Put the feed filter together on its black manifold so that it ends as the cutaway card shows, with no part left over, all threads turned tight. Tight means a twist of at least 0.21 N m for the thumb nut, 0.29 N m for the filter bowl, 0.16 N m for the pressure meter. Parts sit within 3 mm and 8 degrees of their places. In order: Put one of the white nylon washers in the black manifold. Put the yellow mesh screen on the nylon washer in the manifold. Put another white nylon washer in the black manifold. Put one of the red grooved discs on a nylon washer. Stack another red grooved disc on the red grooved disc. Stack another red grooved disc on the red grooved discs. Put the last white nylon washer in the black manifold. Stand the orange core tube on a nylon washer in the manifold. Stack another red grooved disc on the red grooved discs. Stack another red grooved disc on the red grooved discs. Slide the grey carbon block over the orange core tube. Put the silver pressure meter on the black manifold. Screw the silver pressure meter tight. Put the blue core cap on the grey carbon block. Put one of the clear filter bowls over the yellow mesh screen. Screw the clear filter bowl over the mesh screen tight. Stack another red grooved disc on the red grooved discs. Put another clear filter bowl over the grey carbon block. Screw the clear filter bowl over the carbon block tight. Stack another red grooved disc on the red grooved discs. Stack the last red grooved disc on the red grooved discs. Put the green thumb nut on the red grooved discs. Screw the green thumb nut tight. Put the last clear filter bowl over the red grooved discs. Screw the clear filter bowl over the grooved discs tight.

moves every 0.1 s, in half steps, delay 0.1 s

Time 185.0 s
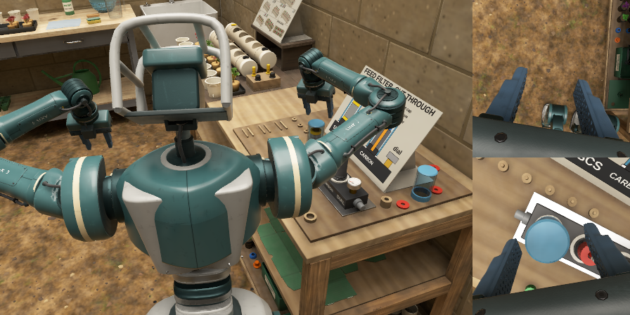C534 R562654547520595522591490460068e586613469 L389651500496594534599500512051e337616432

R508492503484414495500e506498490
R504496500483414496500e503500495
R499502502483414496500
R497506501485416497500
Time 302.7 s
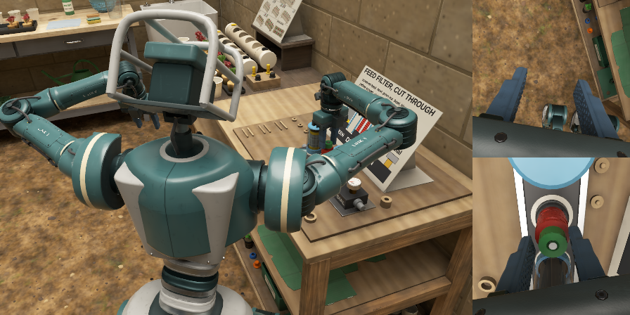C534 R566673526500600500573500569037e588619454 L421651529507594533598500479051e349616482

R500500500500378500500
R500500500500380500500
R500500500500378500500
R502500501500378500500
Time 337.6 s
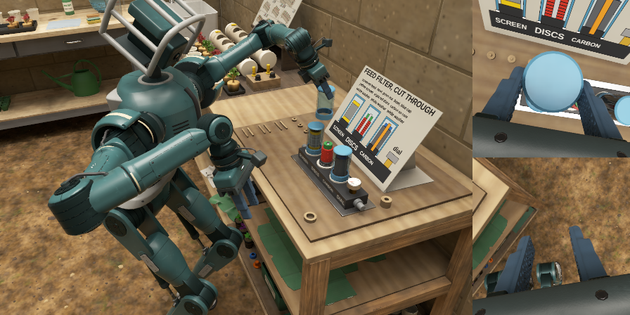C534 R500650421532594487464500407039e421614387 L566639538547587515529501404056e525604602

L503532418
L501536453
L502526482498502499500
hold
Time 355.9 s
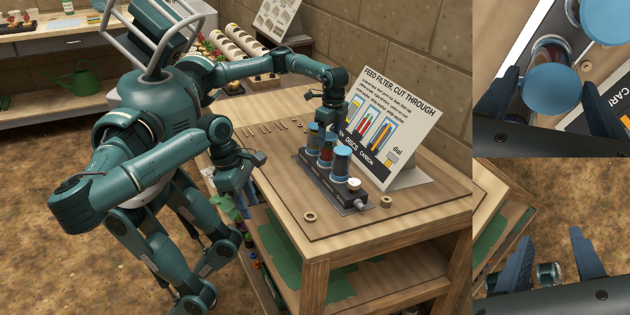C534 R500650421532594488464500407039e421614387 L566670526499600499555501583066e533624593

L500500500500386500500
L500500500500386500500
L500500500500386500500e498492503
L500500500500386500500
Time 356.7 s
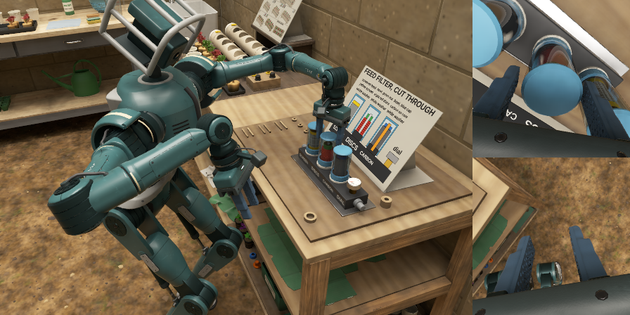C534 R500650421532594487464500407039e421614387 L566670526500600499418500557066e533623593

L500500500501386498500
L500500500500388500500
L500500500500386500500
L500500500500384500500e498490499
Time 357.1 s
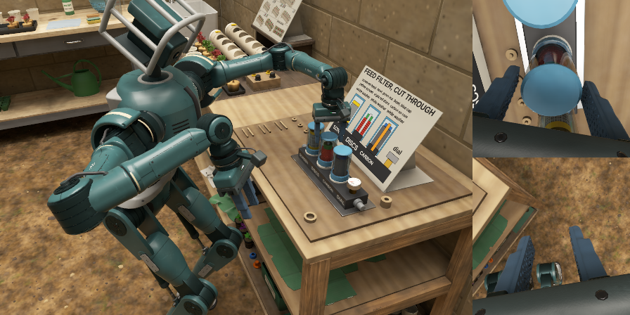C534 R500650421532594487464500407039e421614387 L566670526500600500405500469066e533621593

L500500500498386499500
L500500500498386499500
L500500500500386500500
L500500500500384500500
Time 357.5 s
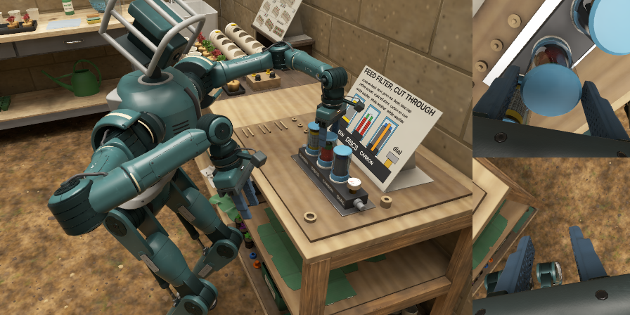C534 R500650421532594488464500407039e421614387 L566670526500600499449500414066e533620593

L500500500500384500500
L500500500500386500500
L500500500500386500500e499488497
L500500500500386500500
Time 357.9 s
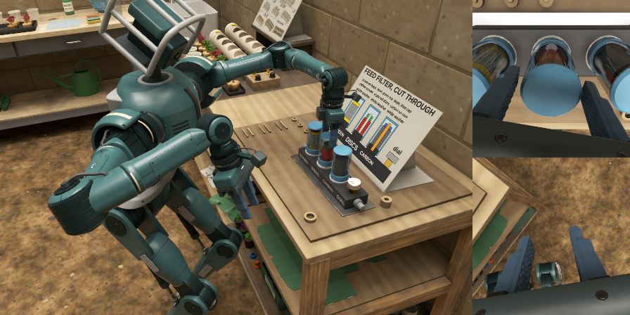C534 R500650421532594487464500407039e421614387 L566670526500600500539500408066e533619593

L500498500500386500500
L500500500500386500500
L500500500500394500500
L500500500500432500500
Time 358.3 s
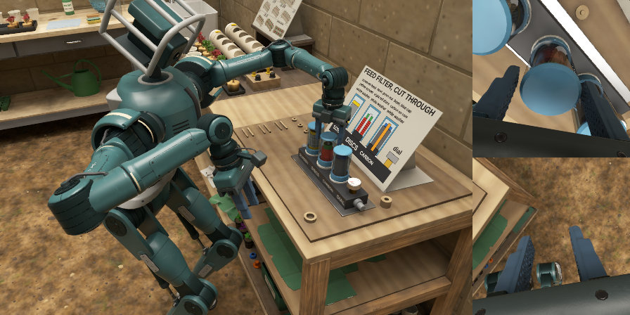C534 R500650421532594487464500407039e421614387 L566670526500600500590500457066e533618593

L500500500500472500500
hold
hold
L500500500500500500483
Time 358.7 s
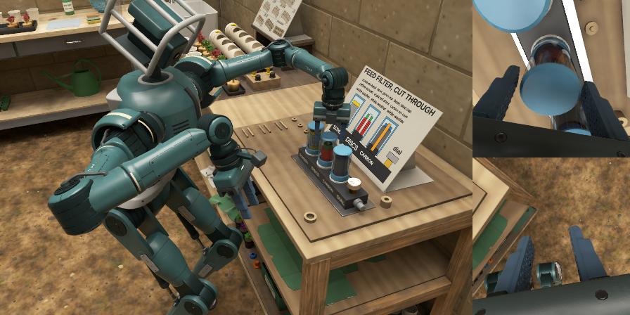C534 R500650421532594487464500407039e421614387 L566670526500600500597500477066e533618593

hold
hold
L500500500
hold
L500500500500500500492
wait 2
L500500500500546500500
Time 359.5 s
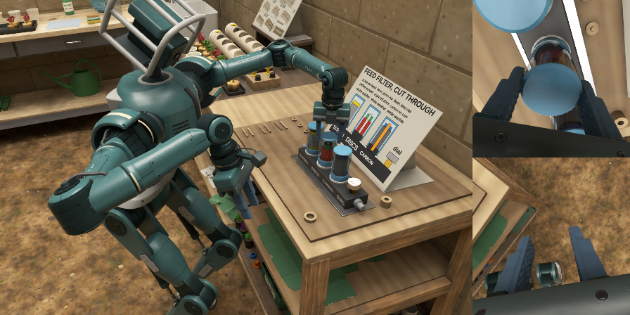C534 R500650421532594487464500407039e421614387 L566670526500600500597500477057e533618593

L500500500500592500500
L500500500500612500500e500500500
L500500500500614500500
L500500500500616500500
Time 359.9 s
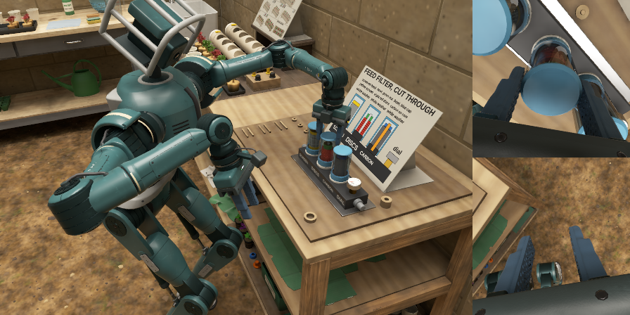C534 R500650421532594487464500407039e421614387 L566670526500600500565500424057e533618593

L500500500500614500500
L500500500500614500500
L500500500500614500500
L501500498500614500500
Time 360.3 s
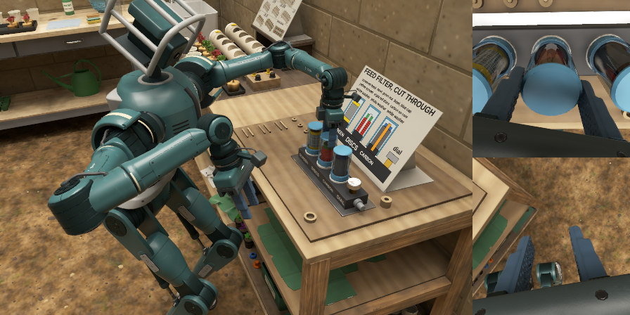C534 R500650421532594487464500407039e421614387 L566670526500600500477500403057e533620593

L501500498500614500500e500500500
L501500498500614500500
L501500498500614500500
L501500498500614500500
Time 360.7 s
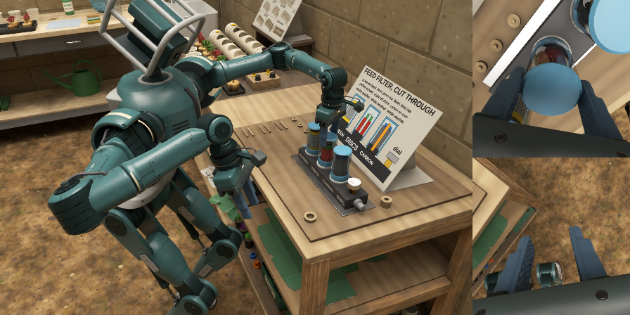C534 R500650421532594487464500407039e421614387 L566670526500600499413500451057e533621594

L501500498500614500500
L501500498500616500500
L501500498500614500500
L501500498500614500500e500500500
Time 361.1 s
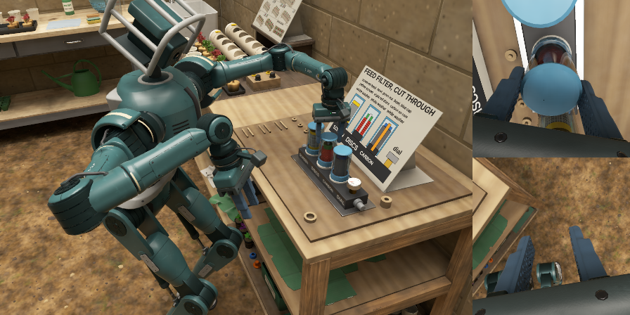C534 R500650421532594487464500407039e421614387 L566670526500600499405500530057e533623594

L501500498500616500500
L501500498500616500500
L501500498500616500500
L500500500500614500500
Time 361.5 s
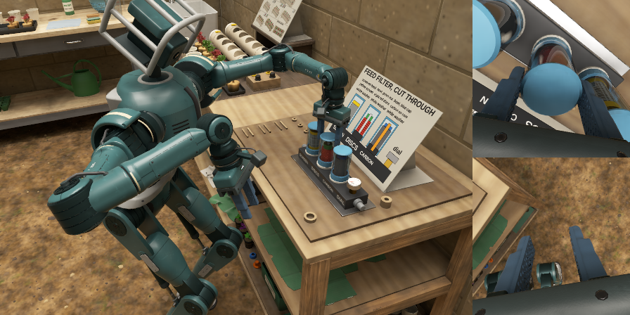C534 R500650421532594487464500407039e421614387 L566670526499600499449501586057e533623593

L500500500500614500500
L500500500500616500500
L500500500500614500500e500500500
L500500500500614500500
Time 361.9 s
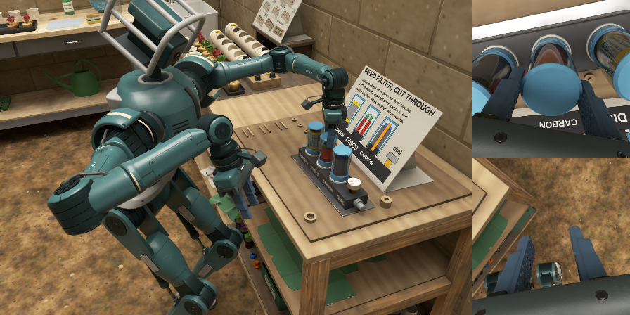C534 R500650421532594487464500407039e421614387 L566670526499600499529501596057e533624593

L500500500500608500500
L500500500500568500500
L500500500500528500500
hold
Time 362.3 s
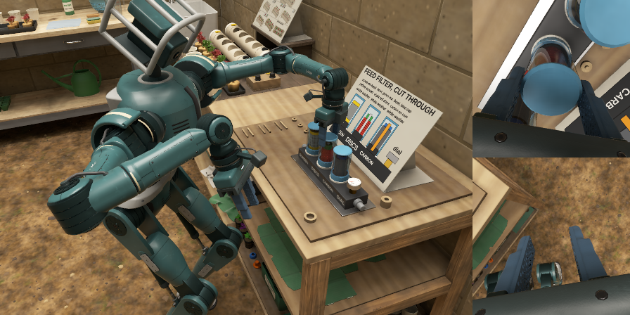C534 R500650421532594487464500407039e421614387 L566671526499600500579501561057e533625593

hold
L500500500500500500510
hold
hold
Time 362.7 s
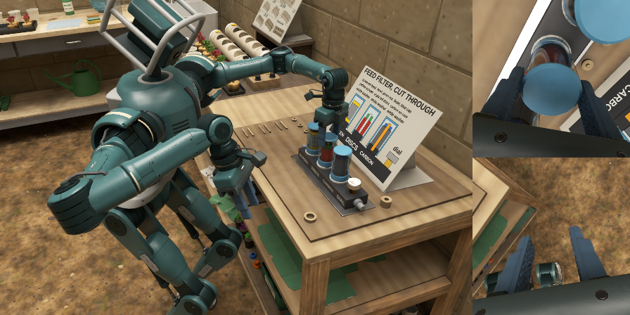C534 R500650421532594487464500407039e421614387 L566671526499600500579501561067e533625593

hold
L500500500500492500500
L500500500500454500500
L500500500500412500500e498494503
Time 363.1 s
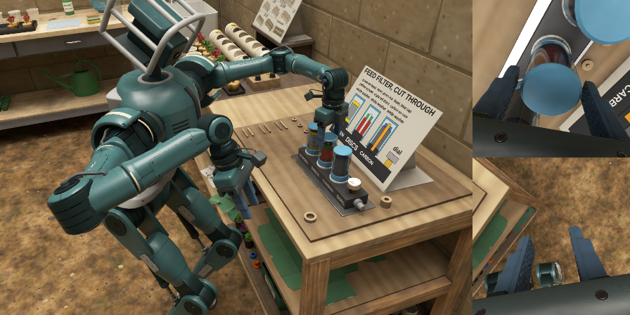C534 R500650421532594487464500407039e421614387 L566671526499600500576501565067e533625593

L500500500500390500500
L500498500500386500500
L500500500500386500500
L500500500500386500500
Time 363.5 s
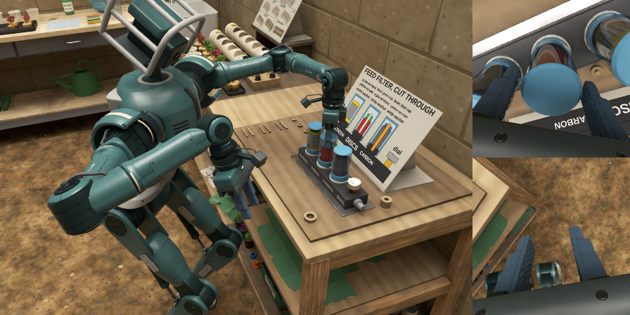C534 R500650421532594487464500407039e421614387 L566670526499600499508501600067e533624593

L500502500500384500500e498492503
L500500500500386500500
L500498500500386500500
L500500500500386500500
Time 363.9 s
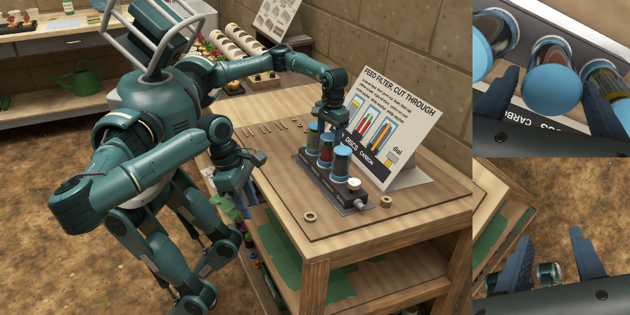C534 R500650421532594487464500407039e421614387 L566670526500600499432500573067e533622593

L500502500500386500500
L500500500501386498500
L500500500501386498500e498488499
L500500500500388500500
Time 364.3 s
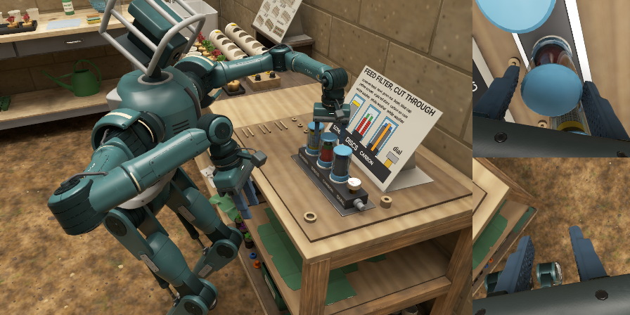C534 R500650421532594487464500407039e421614387 L566671526500600500401500490067e533622593

L500500500498384499500
L500500500498384499500
L500500500500386500500
L500500500500388500500
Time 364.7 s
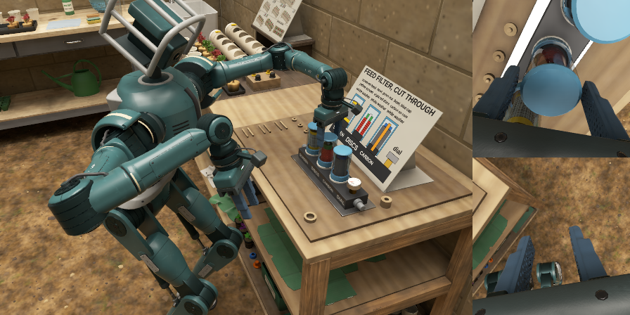C534 R500650421532594487464500407039e421614387 L566671526500600499441500419067e533621593

L500500500500386500500
L500500500500384500500e499488497
L500500500500384500500
L500498500500386500500
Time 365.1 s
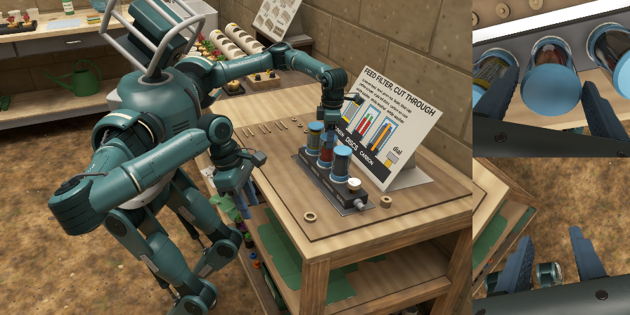C534 R500650421532594487464500407039e421614387 L566671526500600500509500400067e533619593

L500500500500388500500
L500500500500394500500
L500500500500432500500
L500500500500474500500
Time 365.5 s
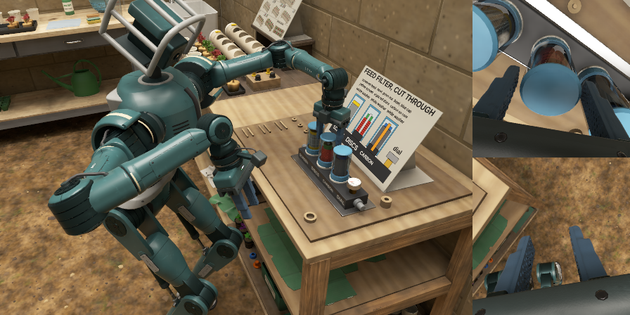C534 R500650421532594487464500407039e421614387 L566671526500600500576500435067e533619593

hold
hold
L500500500500500500482
hold
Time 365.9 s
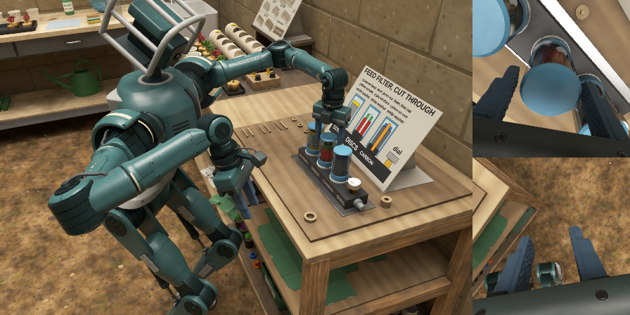C534 R500650421532594487464500407039e421614387 L566671526500600500579500439064e533619593

hold
hold
hold
hold
L500500500500548500504
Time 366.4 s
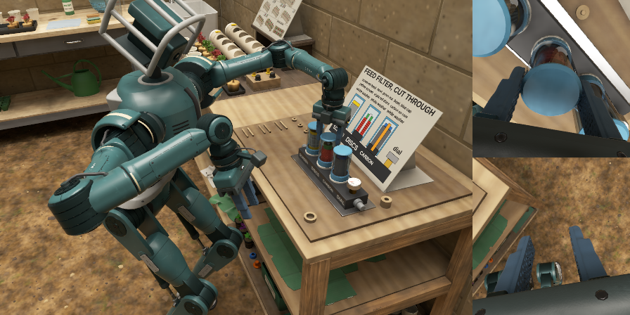C534 R500650421532594487464500407039e421614387 L566671526500600500579500439056e533619593

L500500500500596500500
L500500500500616500500
L500500500500616500500e501498498
L500500500500618500500
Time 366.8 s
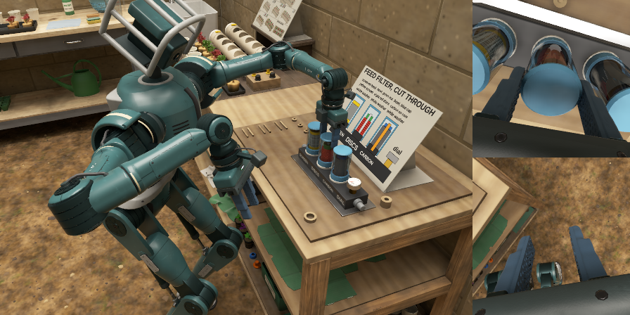C534 R500650421532594487464500407039e421614387 L566671526500600500516500401056e533620593

L500500500500618500500
L500500500500616500500
L500500500500618500500
L501500498500616500500
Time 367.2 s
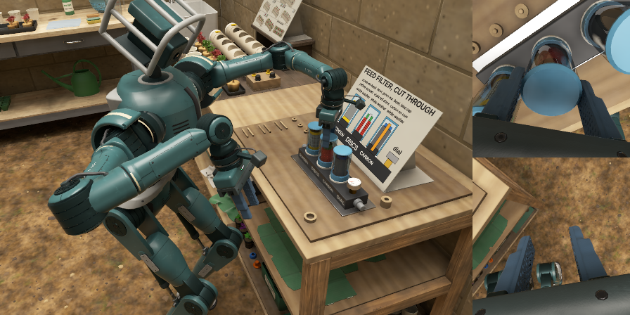C534 R500650421532594487464500407039e421614387 L566671526500600499429500429056e533621594

L501500498500618500500
L500500500500618500500
L500500500500618500500
L500500500500618500500e500500500
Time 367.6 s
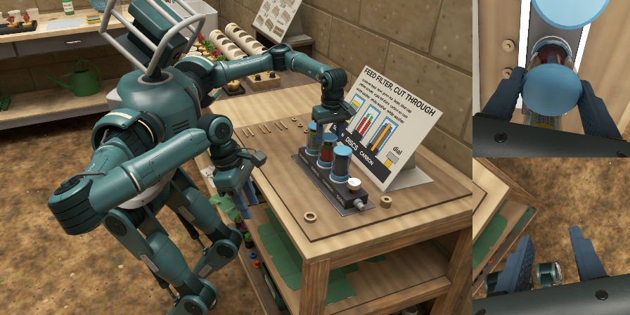C534 R500650421532594487464500407039e421614387 L566671526500600499400500496056e533623594

L501500498500618500500
L501500498500618500500
L500500500500616500500
L500500500500618500500
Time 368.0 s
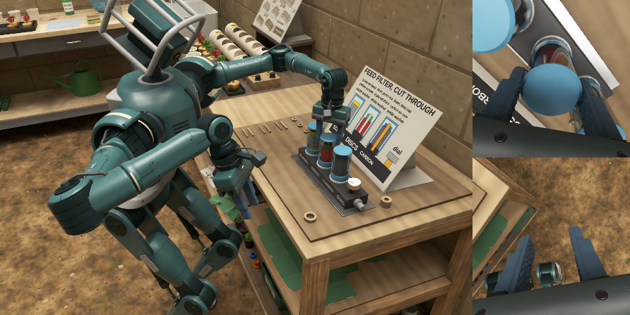C534 R500650421532594487464500407039e421614387 L566671526500600499431501572056e533623594

L500500500500614500500
L500500500500596500500e500498500
L500500500500576500500
L500500500500566500500
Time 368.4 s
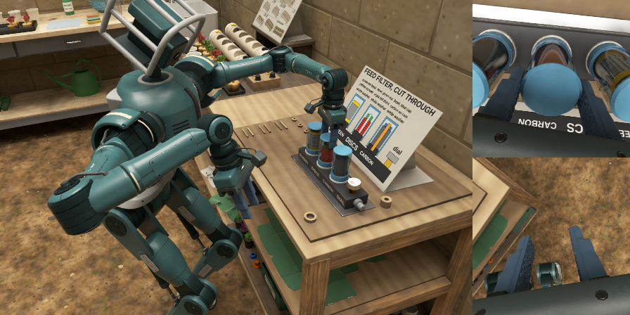C534 R500650421532594487464500407039e421614387 L566671526499600499492501600057e533623593

L498500499500564500500
L500500500500544500500
L498500499
hold
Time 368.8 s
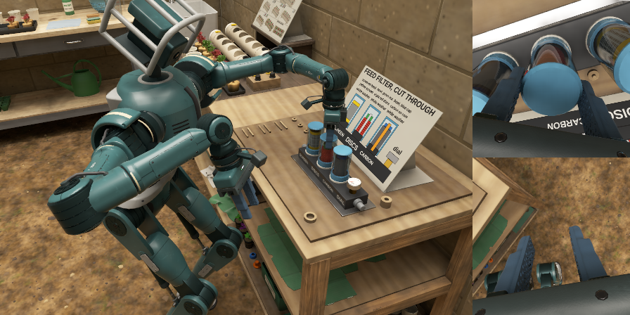C534 R500650421532594487464500407039e421614387 L566671526499600499521501598056e533624593

hold
L498500499498502499512
hold
L500500500500502500500
hold
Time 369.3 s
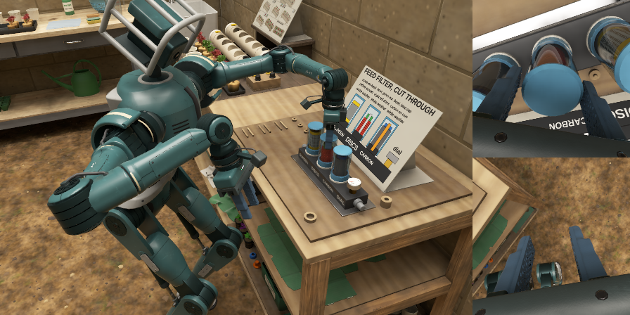C534 R500650421532594487464500407039e421614387 L566671525499600499521501598068e533624593

hold
hold
L500476500
L497450501
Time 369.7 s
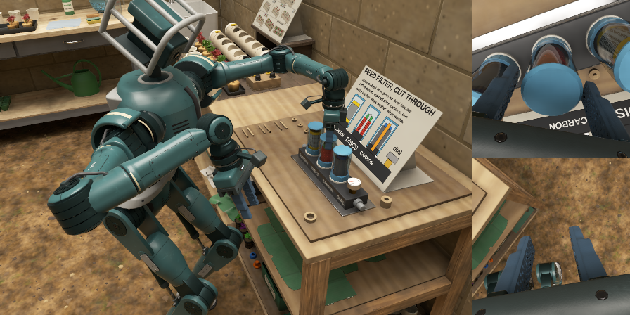C534 R500650421532594487464500407039e421614387 L566670526499600499522501598068e533623593

L489422498
L475410498
L450412496
L422424495e484450514
